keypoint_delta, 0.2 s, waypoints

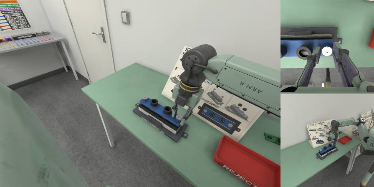R 161 381 307, 0 100 0, 73 0 -68, 32. Base. Camera 476, 0 64 76, 100 0 0

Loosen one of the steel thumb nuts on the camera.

R500500500523501515478501486 B500500500
